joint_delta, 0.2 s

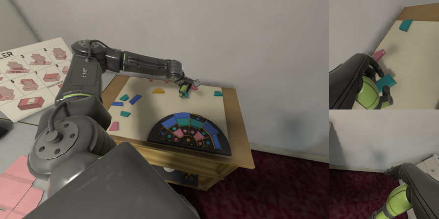R joints 77 42 -47 107 -123 103 -132, 520 -205 257, 0 0 -100, 100 0 0, 96, tips 15 -12 123, 21 106 124, 4 106 125, -13 107 122, -28 104 102. L joints 97 65 -113 102 56 -49 59, 536 345 58, 0 1 -100, -99 -10 0, 11, tips 17 -28 107, 18 -64 108, 7 -44 64, -10 -41 57, -22 -41 52. Torso joints 311. Base. Head 44 49. Camera 79 55 536, 47 46 -75, 70 -72 0

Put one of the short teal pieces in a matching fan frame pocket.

R503499501498501502499500 L551552460545614574276489t500495497i501507497m500499499r500500500l500500500 T498 B500500500
